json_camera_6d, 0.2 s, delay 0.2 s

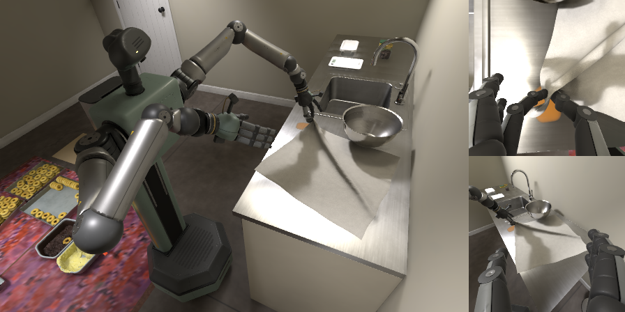R 68 -89 819, 84 0 54, 45 54 -71, 126, tips 0 -75 145, 23 74 147, 0 74 147, -23 74 147. L 403 -202 1384, 41 80 43, -54 60 -60, 0, tips 0 13 145, 23 -77 146, 0 -4 147, -23 -77 146. Camera 1795, -8 -73 -67
{"right": {"position": [0.068, -0.089, 0.819], "rotation": [0.293, -0.844, -0.449, 0.455, 0.536, -0.711], "gripper": 0.126, "thumb": [0.000, -0.075, 0.145], "index": [0.023, 0.074, 0.147], "middle": [0.000, 0.074, 0.147], "ring": [-0.023, 0.074, 0.147]}, "left": {"position": [0.403, -0.202, 1.384], "rotation": [0.736, -0.015, -0.677, -0.536, 0.598, -0.596], "gripper": 0.000, "thumb": [0.000, 0.013, 0.145], "index": [0.023, -0.077, 0.146], "middle": [0.000, -0.004, 0.147], "ring": [-0.023, -0.077, 0.146]}}

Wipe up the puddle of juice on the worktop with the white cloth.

{"right": {"position": [0.068, -0.089, 0.819], "rotation": [0.292, -0.844, -0.449, 0.454, 0.536, -0.712], "gripper": 0.126, "thumb": [0.000, -0.075, 0.145], "index": [0.023, 0.074, 0.147], "middle": [0.000, 0.074, 0.147], "ring": [-0.023, 0.074, 0.147]}, "left": {"position": [0.432, -0.242, 1.426], "rotation": [0.775, -0.117, -0.621, -0.420, 0.638, -0.645], "gripper": 0.000, "thumb": [0.000, -0.009, 0.134], "index": [0.023, -0.077, 0.145], "middle": [0.000, 0.026, 0.128], "ring": [-0.023, -0.077, 0.145]}}
